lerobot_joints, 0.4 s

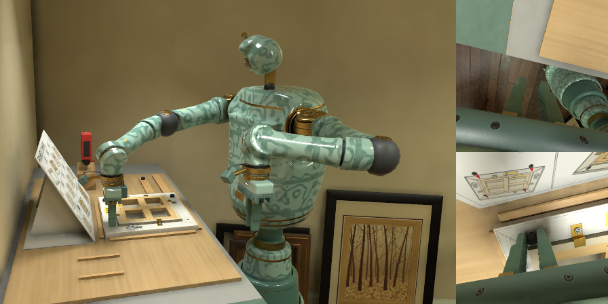R joints 89 -5 -107 35 -106 90 23, 593 -31 930, 0 0 -100, -18 -98 0, 16. L joints 81 84 -73 123 -127 113 -8, 356 391 1045, 0 0 -100, -16 -99 0, 21. Torso joints 367. Base. Camera 925 1208 1450, -50 -84 -22, -86 50 5
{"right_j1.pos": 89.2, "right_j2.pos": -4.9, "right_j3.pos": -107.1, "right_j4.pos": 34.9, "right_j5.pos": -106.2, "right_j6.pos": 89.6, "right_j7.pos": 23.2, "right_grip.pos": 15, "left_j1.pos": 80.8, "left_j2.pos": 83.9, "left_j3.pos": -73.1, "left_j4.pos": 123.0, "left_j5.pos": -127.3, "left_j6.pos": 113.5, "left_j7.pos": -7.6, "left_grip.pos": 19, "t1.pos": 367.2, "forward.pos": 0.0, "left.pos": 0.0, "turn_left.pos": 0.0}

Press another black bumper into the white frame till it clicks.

{"right_j1.pos": 89.6, "right_j2.pos": -4.5, "right_j3.pos": -107.2, "right_j4.pos": 35.6, "right_j5.pos": -106.3, "right_j6.pos": 89.6, "right_j7.pos": 23.6, "right_grip.pos": 0, "left_j1.pos": 80.9, "left_j2.pos": 83.9, "left_j3.pos": -73.0, "left_j4.pos": 123.0, "left_j5.pos": -127.3, "left_j6.pos": 113.7, "left_j7.pos": -7.7, "left_grip.pos": 19, "t1.pos": 366.7, "forward.pos": 0.1, "left.pos": -0.1, "turn_left.pos": 0.0}
